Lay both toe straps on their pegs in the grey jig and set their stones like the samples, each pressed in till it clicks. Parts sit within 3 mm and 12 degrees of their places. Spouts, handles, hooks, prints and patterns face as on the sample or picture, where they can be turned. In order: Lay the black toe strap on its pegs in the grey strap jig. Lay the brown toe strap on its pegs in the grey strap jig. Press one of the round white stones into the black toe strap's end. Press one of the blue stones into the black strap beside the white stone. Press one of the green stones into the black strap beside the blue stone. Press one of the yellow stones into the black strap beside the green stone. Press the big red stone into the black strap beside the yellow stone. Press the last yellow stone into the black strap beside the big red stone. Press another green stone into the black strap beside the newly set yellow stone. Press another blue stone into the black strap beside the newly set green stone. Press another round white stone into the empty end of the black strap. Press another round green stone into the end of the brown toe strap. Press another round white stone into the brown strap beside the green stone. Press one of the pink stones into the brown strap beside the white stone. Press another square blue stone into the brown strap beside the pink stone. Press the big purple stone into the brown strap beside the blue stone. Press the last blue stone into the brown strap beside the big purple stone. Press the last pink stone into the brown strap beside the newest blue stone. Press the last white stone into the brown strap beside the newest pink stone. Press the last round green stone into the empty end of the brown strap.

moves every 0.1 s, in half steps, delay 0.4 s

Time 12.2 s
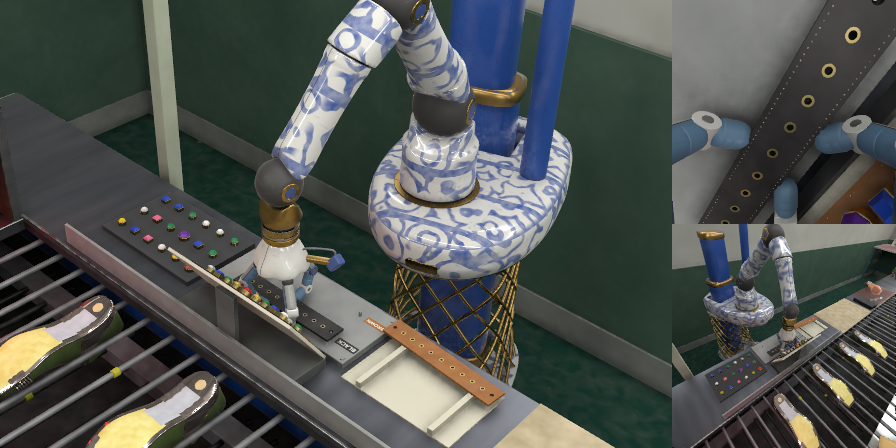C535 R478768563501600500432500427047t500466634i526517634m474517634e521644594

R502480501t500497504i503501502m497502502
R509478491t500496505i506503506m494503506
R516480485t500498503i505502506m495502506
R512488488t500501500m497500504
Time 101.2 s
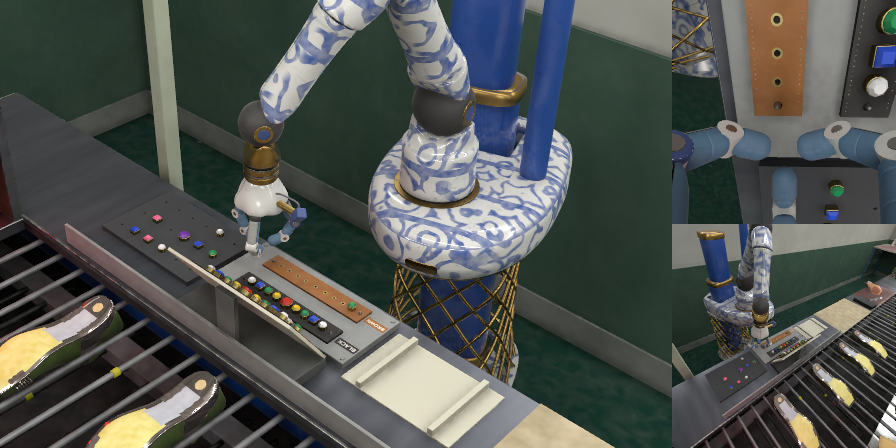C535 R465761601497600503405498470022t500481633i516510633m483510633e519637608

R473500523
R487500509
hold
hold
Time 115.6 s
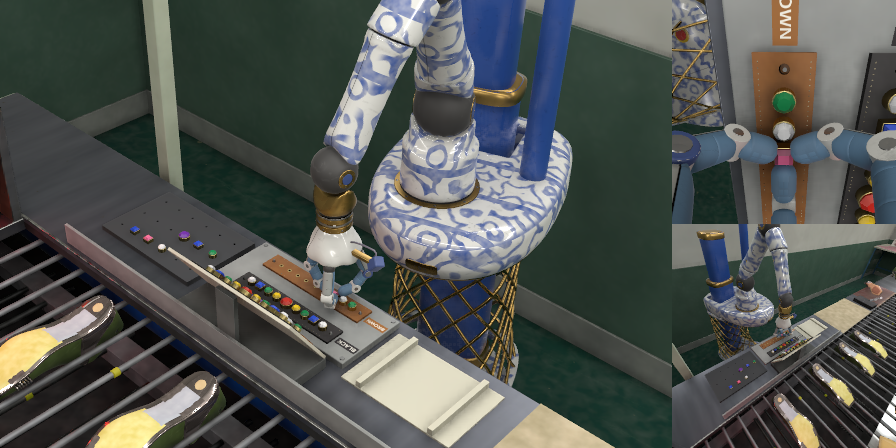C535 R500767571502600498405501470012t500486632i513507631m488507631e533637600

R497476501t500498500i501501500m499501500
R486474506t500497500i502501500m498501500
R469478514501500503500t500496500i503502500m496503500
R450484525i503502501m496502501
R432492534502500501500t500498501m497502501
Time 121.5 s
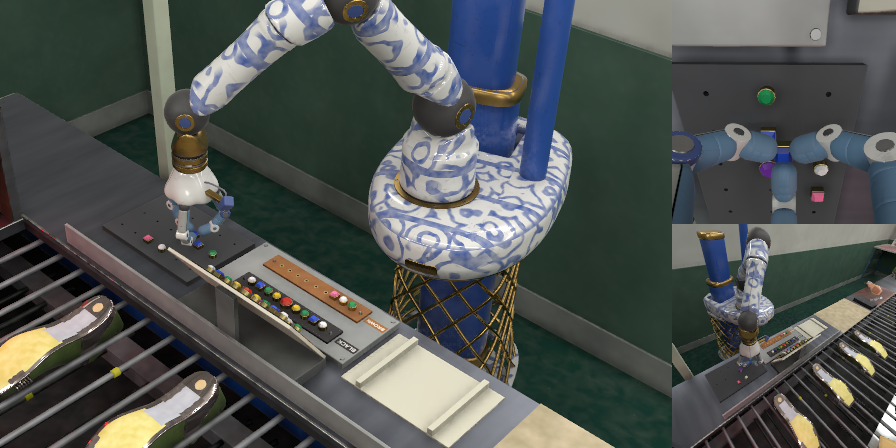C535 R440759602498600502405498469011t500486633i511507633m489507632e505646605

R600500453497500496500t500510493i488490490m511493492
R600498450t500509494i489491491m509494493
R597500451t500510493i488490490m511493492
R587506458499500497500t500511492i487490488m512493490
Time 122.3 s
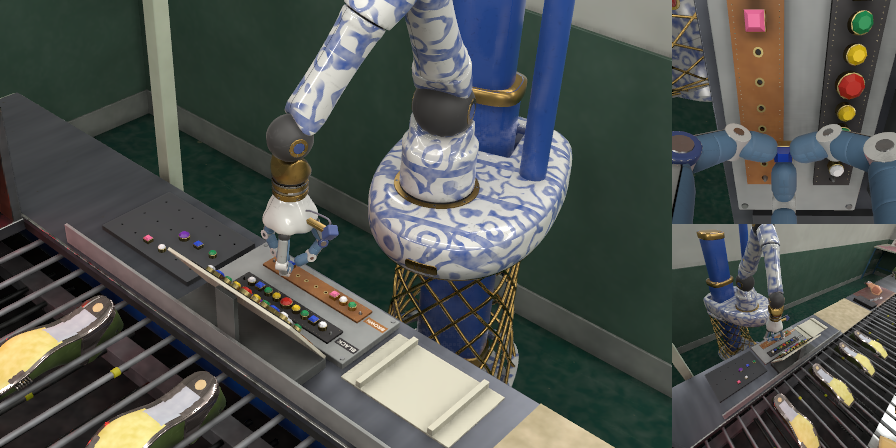C535 R484759580499600500405499470011t500486633i511507633m489506632e530635606

hold
R500498500
hold
R500502500
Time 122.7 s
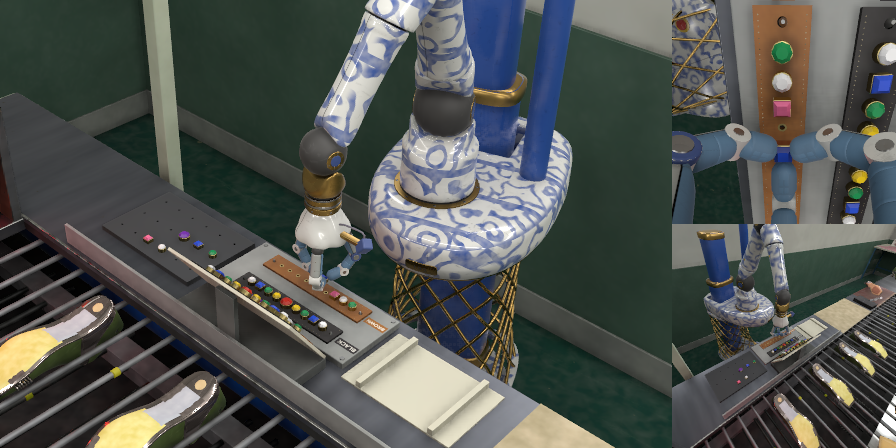C535 R495761575501600499405501470011t500486633i512507633m489506632e534634605

R500510500499500497500
R498518499497500496500
R498518499
R501514498
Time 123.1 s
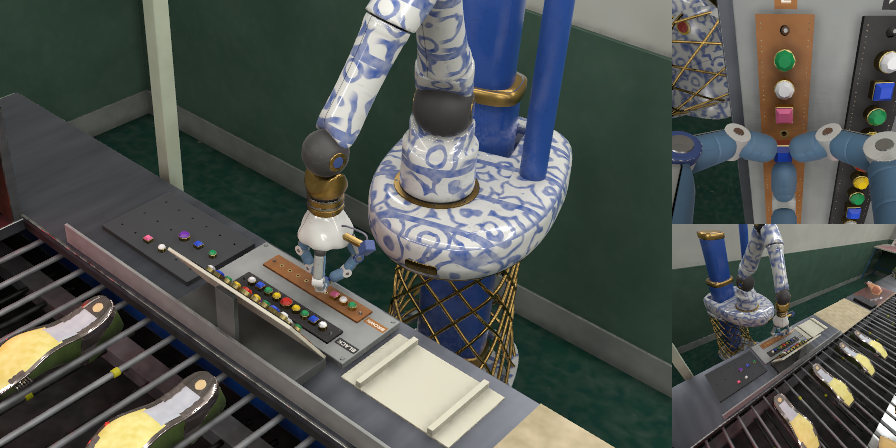C535 R496761574501600499405501470011t500486633i512507633m489506632e534634605

R500516500
R499520502
R501516503t500509494i490492492m508494494
Rt500510494i488492491m509494494
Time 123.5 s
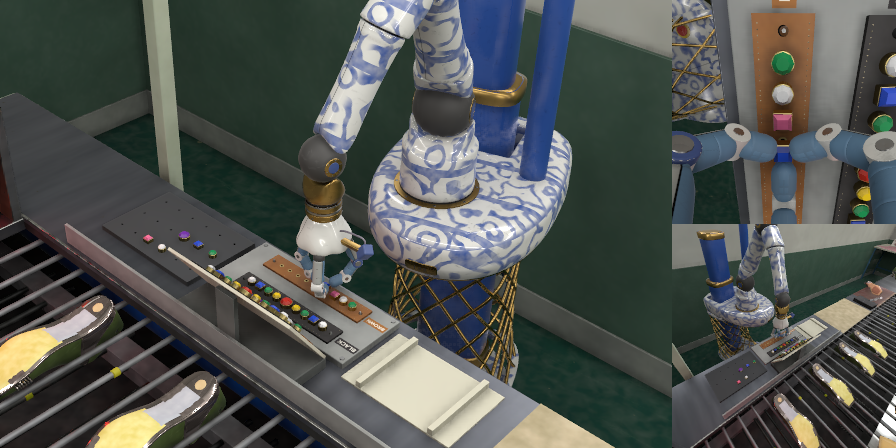C535 R496764574503600497405502470011t500486633i512507633m489506632e532636603

Rt500511494i486493491m512493492
Ri485493490m513493491
Rt500508496i488494493m510495494
R500504500t500503499i496498498m504498498
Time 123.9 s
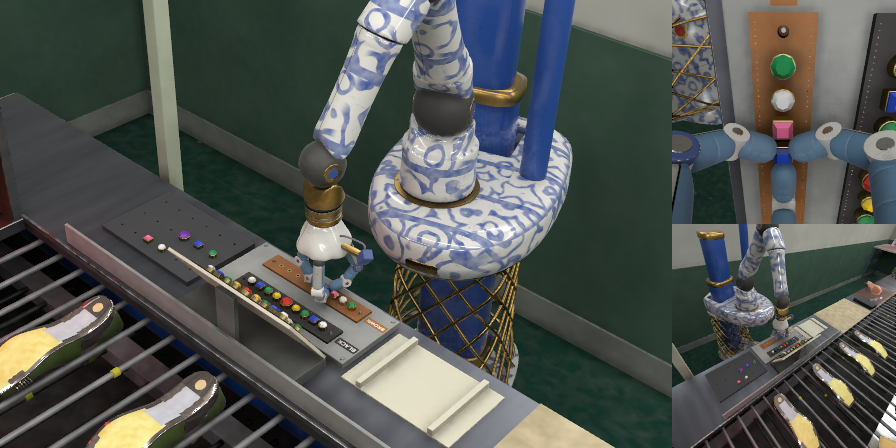C535 R496767574503600497405502470012t500485632i512506632m489506631e530637602

R500496500t500499500i501500500m499500500
R500486500t500498500m499501500
R499476502t500497500i502501500m498501500
R488474507t500495500i505503500m495503500
R472480516502500501500t500495500i506504500m494504501
R454488527t500496500i505504500m494503501
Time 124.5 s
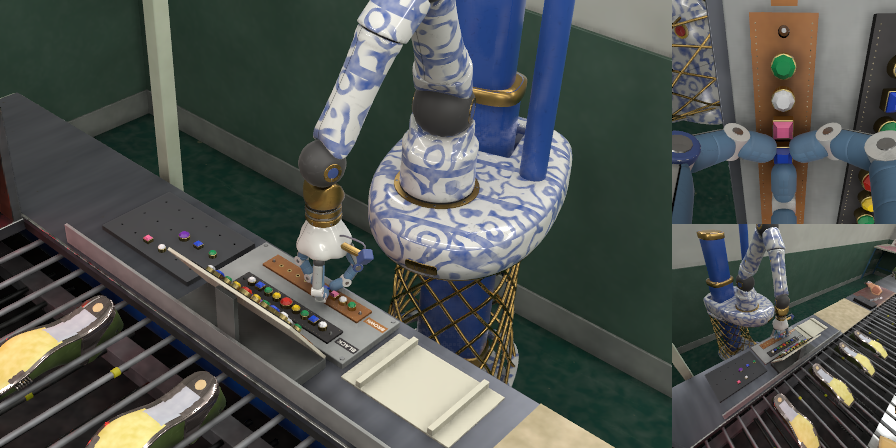C535 R496766574503600497405502469012t500485633i512506632m489506632e531637602

R441494536503500504500m496502501
R427498545
R418500549
R415500552502500501500
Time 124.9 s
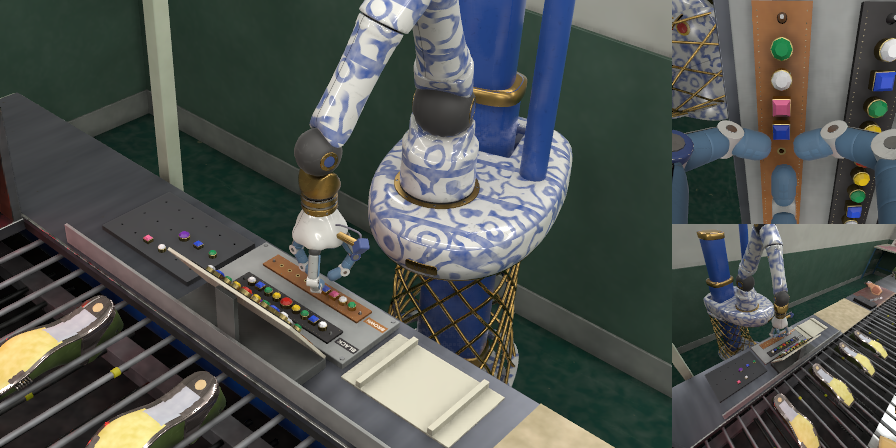C535 R493762576503600498405502470021t500480632i516508632m485509632e532635606

R415500552503500504500
R415500552503500504500
R415500552503500504500
R415502552e453522495
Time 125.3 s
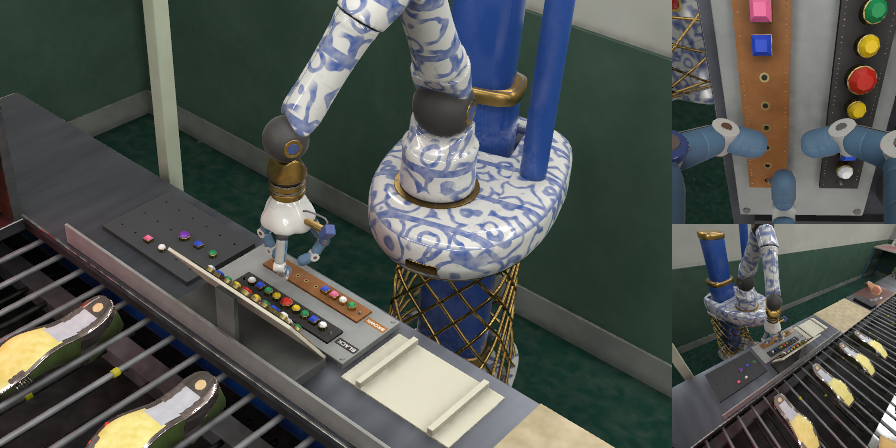C535 R478761585501600499405501470027t500478632i519511632m481511633e525636606

R416502550503500504500
R416500550
R417500551503500504500
R426502547
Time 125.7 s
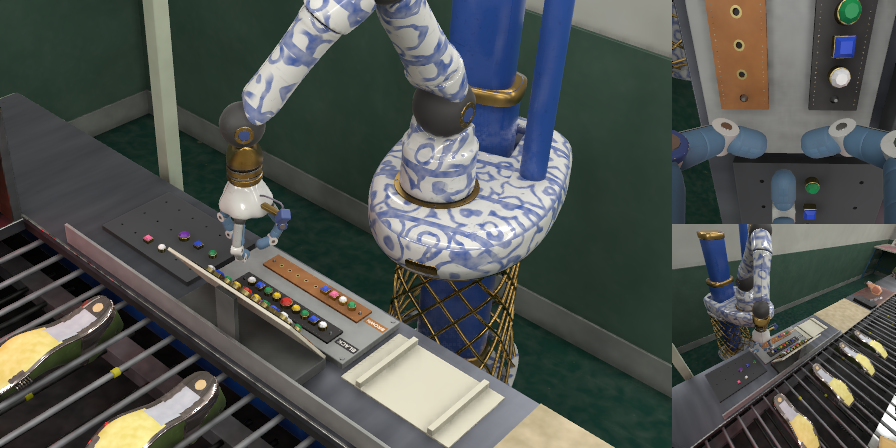C535 R459761596500600500405500469028t500478632i519511632m481511633e515640607

R438502537
R457500526503500504500
R474500516
R490500506
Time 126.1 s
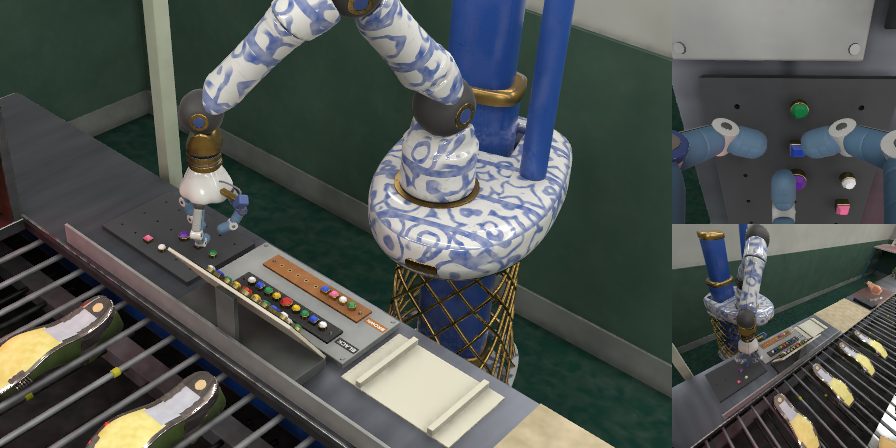C535 R441761608499600502405499469028t500478632i519511632m481511633e504646607

hold
hold
R500498500
hold
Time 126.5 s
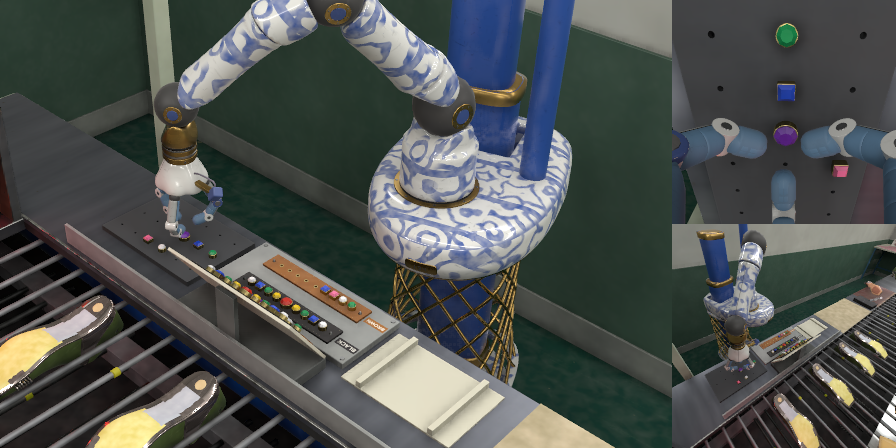C535 R431761614497600503405498469028t500478632i519511632m481511633e497650609

hold
R501518498
R501536498
R500534500
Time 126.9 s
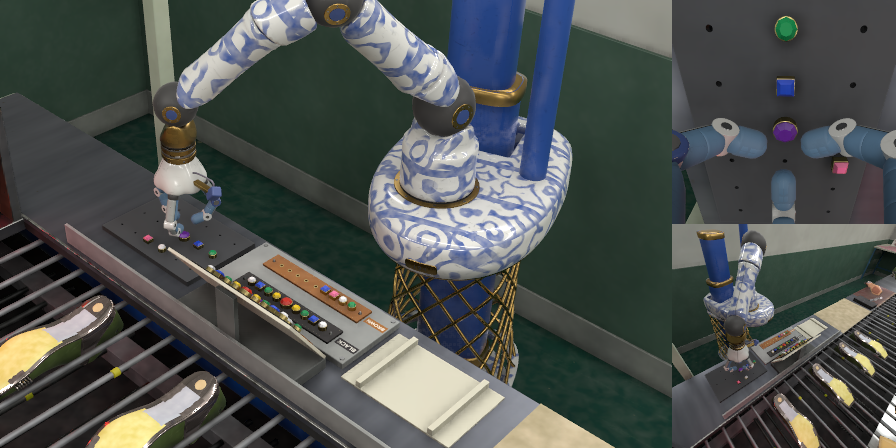C535 R431761614497600504405498469028t500478632i519511632m481511633e497650609

R500522500
R500510500
hold
hold
hold
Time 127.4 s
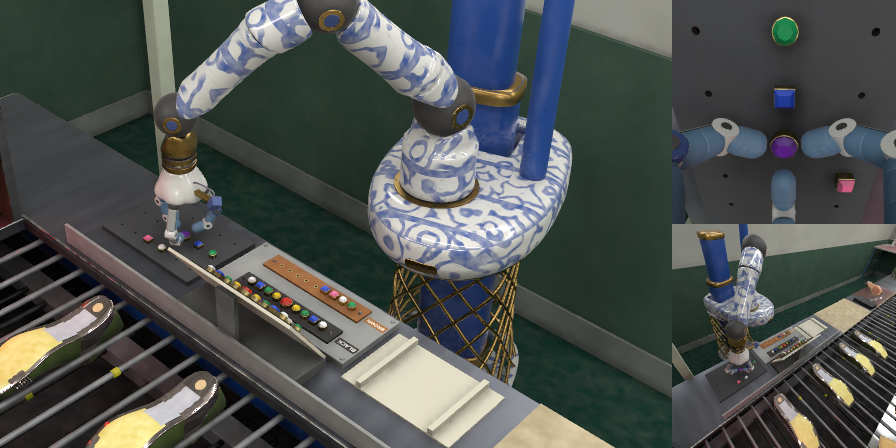C535 R431766614497600504405498469028t500478632i519511632m481511633e495652608

Rt500506500i496498500m504498500
hold
Ri496498500m504498500
Rt500504500i496498500m504498500
Rt500503500i496498500m504498500
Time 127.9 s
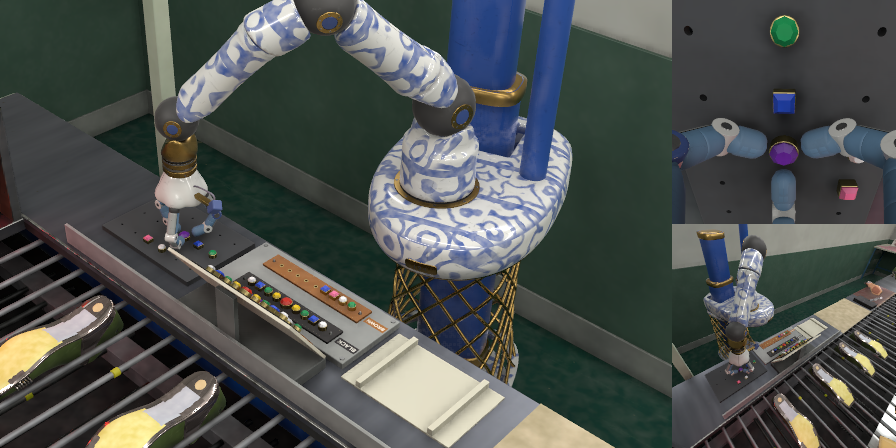C535 R431768614497600504405498469028t500478632i519511632m481511633e494653608

Rt500501500i496498500m504498500
Rt500501499i498499498m503498498
Rt500502497i496497496m505497496
R500494500
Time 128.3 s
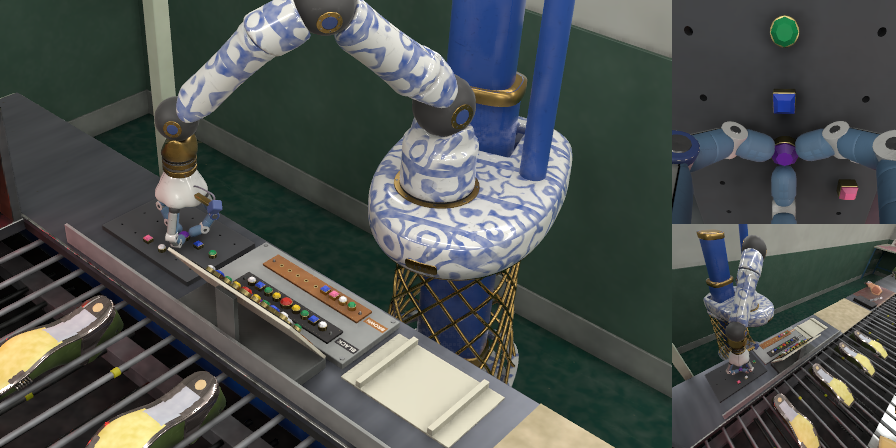C535 R431768614497600504405498469017t500484633i515509632m485508633e494653608

R500482500t500503498m504498497
R507470495t500504498i495497497
R521466488m505497497
R540470477t500505497i494496496m505497496
R557478465m506496496
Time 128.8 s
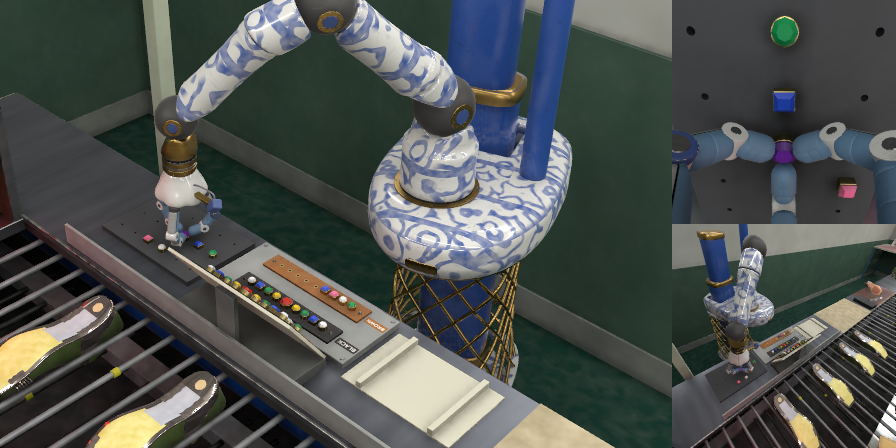C535 R431766614497600504405498469015t500484632i514508632m487507632e494652608

R572486457t500506496i493495495m507496495
R583494451498500499500
R591498449t500507495i491494494m508495494
R592498447
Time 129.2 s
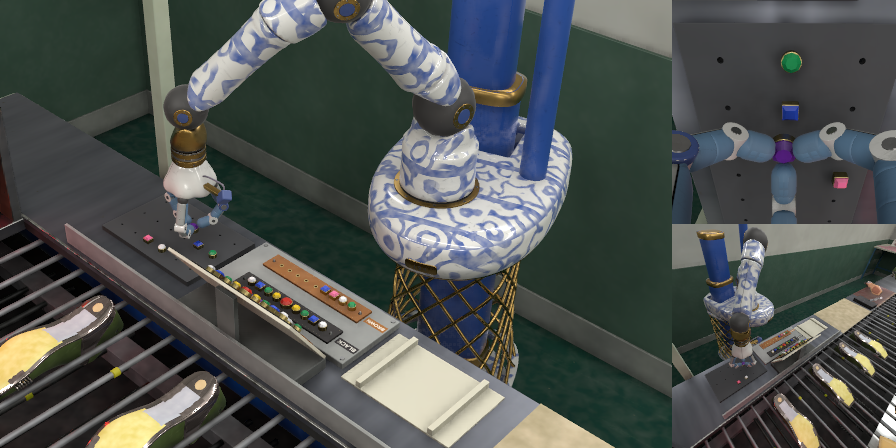C535 R437760610496600503405498469015t500484632i514508632m487507632e500647608

R593498445t500508495i490494493m509494493
R593498445t500509494i489493492m510493492
R592498447499500497500
R591500446i488492491m512493491
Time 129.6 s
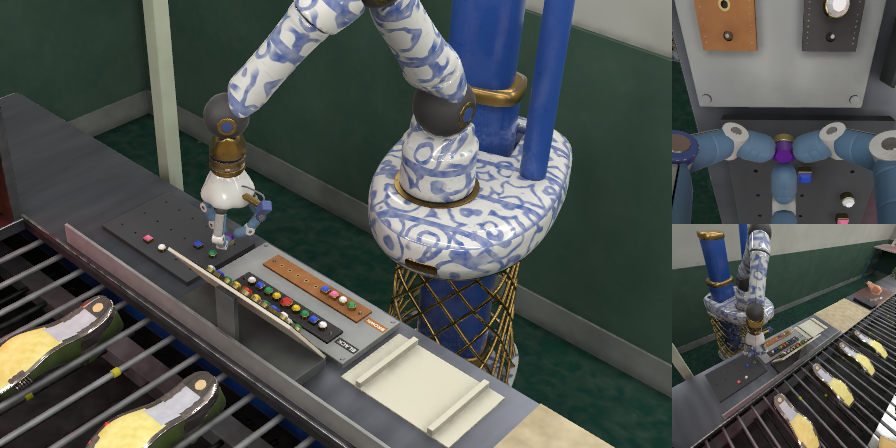C535 R455759600496600502405497469015t500484632i514508632m487507632e513641607

R586502451
R574504458
R556506467499500497500
R537506478
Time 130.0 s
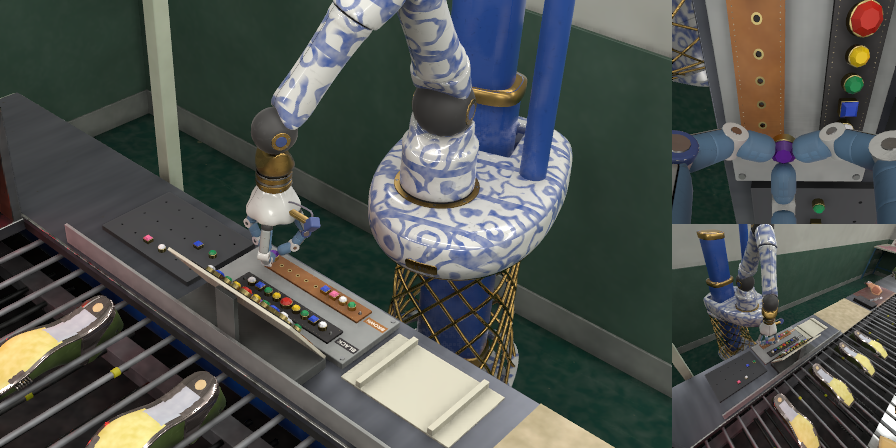C535 R475759588497600502405498470015t500484632i513508632m487507632e525636606

R521504488
R508502497498500499500
R500500500
hold
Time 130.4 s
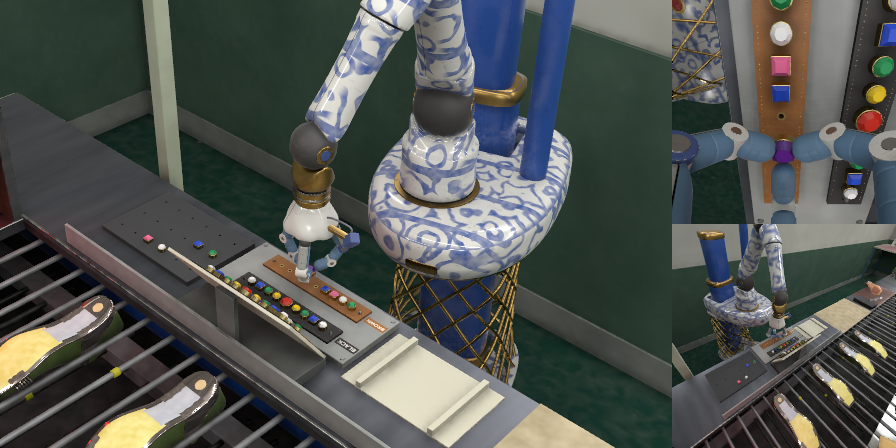C535 R490760579498600502405499470015t500484632i514508632m487507632e533634606

hold
R500510500
R500522500
R500522500
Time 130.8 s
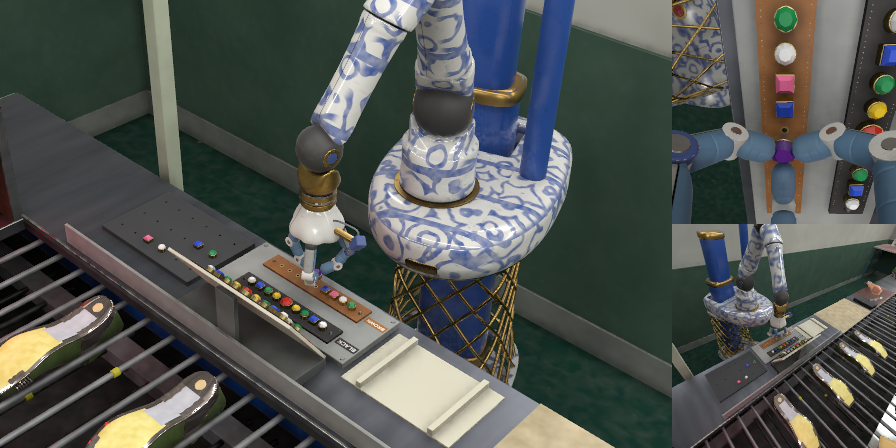C535 R492761578498600501405499470015t500484632i514508632m487507632e534634606

R500516500
R500518500t500510493i489491491m511492491
R500520500
R500516500
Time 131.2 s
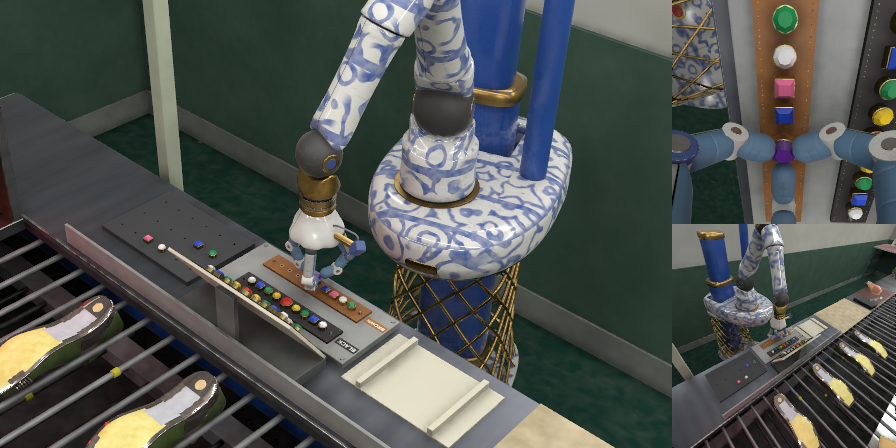C535 R492764578498600502405499470015t500484632i514508632m487507632e533635604

Rt500510494i487493491m513493491
hold
hold
R500504500t500505498i493496496m507496496
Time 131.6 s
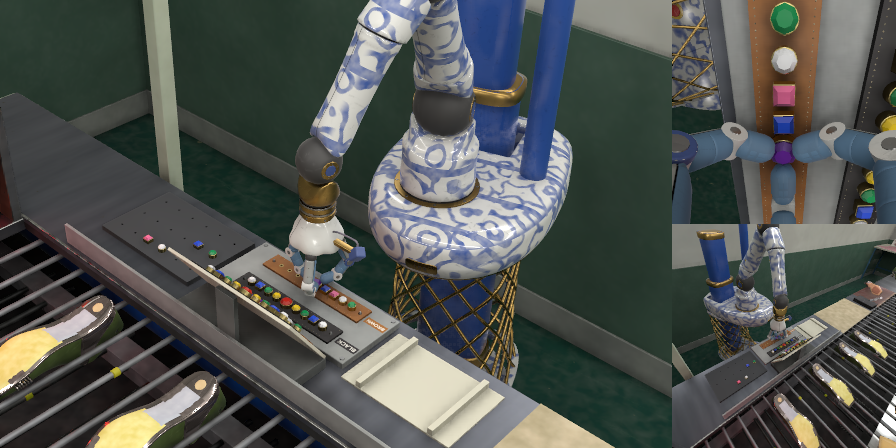C535 R491766578498600501405499470015t500484631i514508631m487507631e531637601

R500496500t500499500i499500500m501500500
R500486500i501500500m499500500
R497476501t500498500i502501500m498501500
R485476508m497502500
R468482516t500498501i502502501
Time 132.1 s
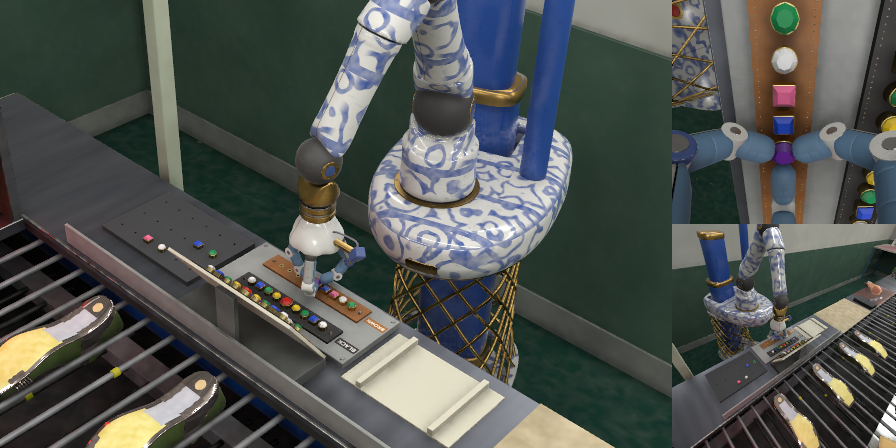C535 R492766578498600501405499470015t500484632i514508632m487507632e531637601

R447490528i502501501m498502501
R431494538502500501500
R416498546
R407500550t500499500e452518493
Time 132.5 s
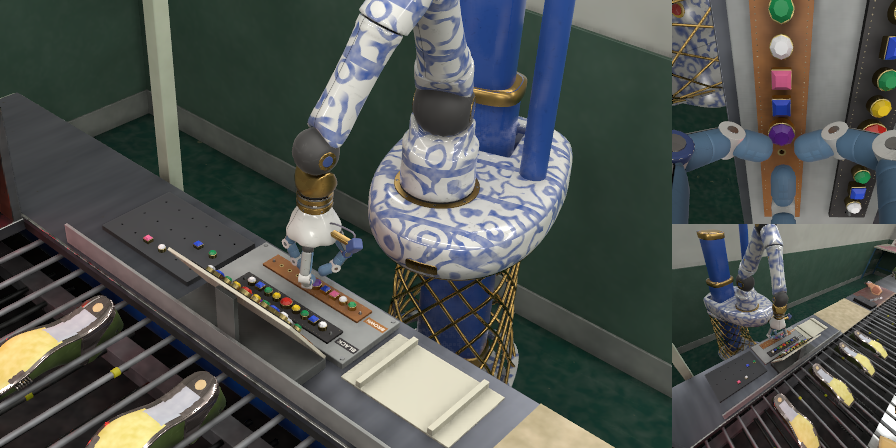C535 R489762579498600501405499470019t500482631i515508632m485508632e532635604

R401502552
R403500553
R403500553501500503500
R403500553
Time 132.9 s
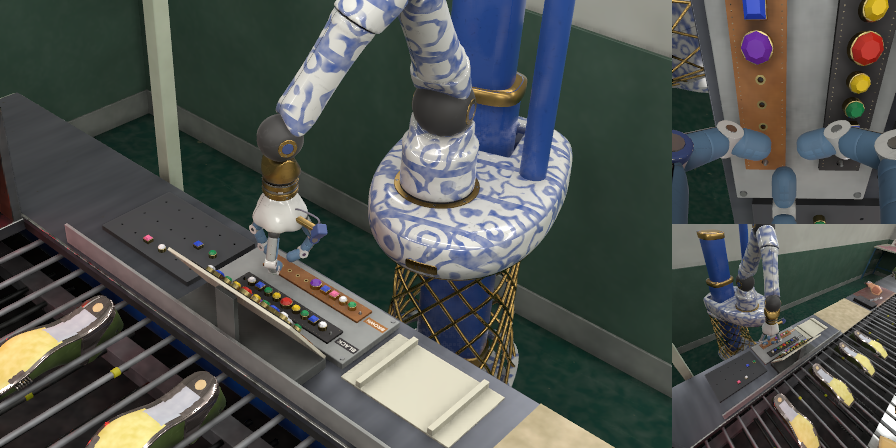C535 R473761588498600502405499470022t500481632i517509632m484510632e525636605

R415502548
R430502539501500503500
R452500526
R471500515
